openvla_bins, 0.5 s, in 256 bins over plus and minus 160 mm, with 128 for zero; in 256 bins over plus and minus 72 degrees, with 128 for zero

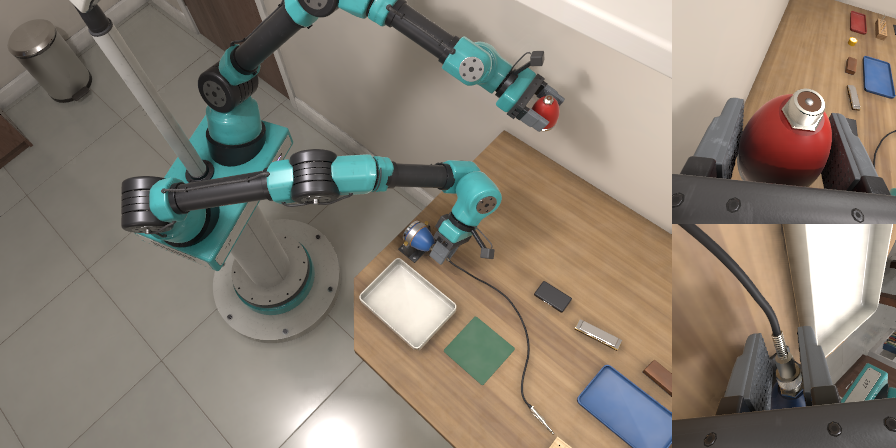R 263 76 1442, -37 76 53, -64 20 -74, 24. L 465 -244 1268, 80 60 -6, -59 76 -28, 60. Camera 1396, -16 -46 -87

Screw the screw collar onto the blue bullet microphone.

128 128 129 180 173 95 65 128 128 128 128 128 128 137
